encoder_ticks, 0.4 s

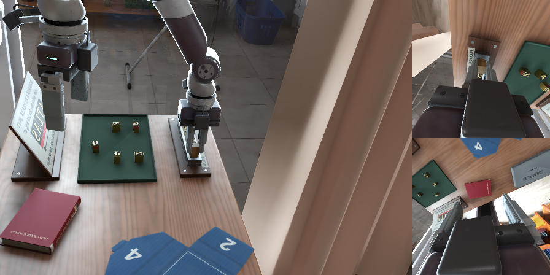R joints -30 12 24 111 0 32 30, 349 -23 1088, 0 0 -100, 0 -100 0, 94. L joints 12 76 11 61 0 32 -84, 542 291 841, 0 0 -100, -95 -31 0, 19. Torso joints 838. Base. Camera 619 -662 1485, -5 84 -54, 99 13 12
1708,2189,2326,3309,2047,2416,2389,94,2183,2911,2169,2741,2045,2417,1095,19,838,0,0,2048

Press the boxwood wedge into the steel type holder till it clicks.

1708,2190,2327,3308,2047,2416,2389,94,2183,2911,2169,2740,2046,2419,1094,30,838,0,0,2048
